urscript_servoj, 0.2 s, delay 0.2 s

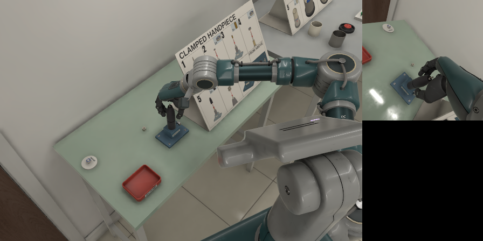R joints 101 41 -101 101 83 -50 23, 579 -32 115, -1 0 -100, 75 66 -1, 33, tips 14 23 124, 24 71 126, 6 71 125, -10 40 63, -21 39 57. Torso joints 647. Base. Camera -31 193 864, 59 -25 -77, -42 -91 -3
servoj([1.7544, 0.7082, -1.7713, 1.7564, 1.4515, -0.8656, 0.4092])
rq_move(168)
set_thumb([0.014, 0.023, 0.124])
set_index([0.024, 0.071, 0.126])
set_middle([0.006, 0.071, 0.125])
set_ring([-0.010, 0.040, 0.063])
set_little([-0.021, 0.039, 0.057])
set_torso([0.647])
set_base([0.000, 0.000, 0.0000])

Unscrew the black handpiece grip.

servoj([1.8310, 0.5618, -1.8527, 1.8364, 1.1087, -1.2313, 1.4250])
rq_move(167)
set_thumb([0.015, 0.023, 0.124])
set_index([0.023, 0.072, 0.126])
set_middle([0.006, 0.070, 0.125])
set_ring([-0.010, 0.040, 0.066])
set_little([-0.021, 0.039, 0.060])
